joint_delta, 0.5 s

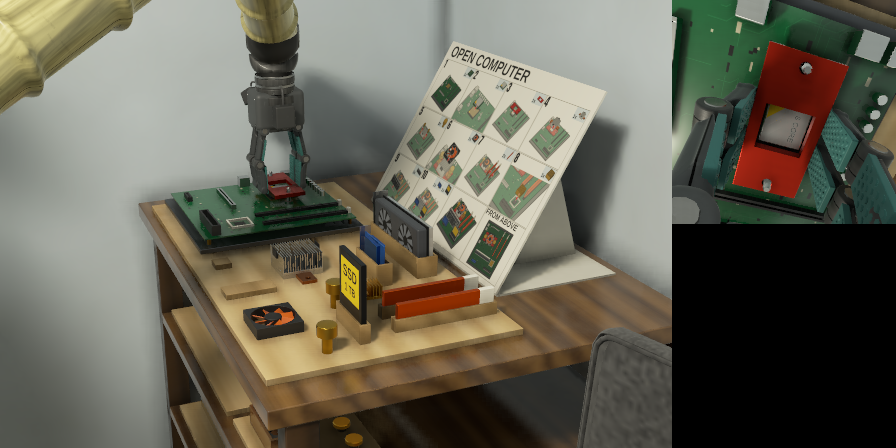R joints 121 7 38 77 -43 -59 -21, 871 -3 64, 1 0 -100, 89 -46 1, 51. Torso joints 591. Camera -215 -1078 544, 71 62 -35, 66 -76 -1

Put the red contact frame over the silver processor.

R495498497499499506500490
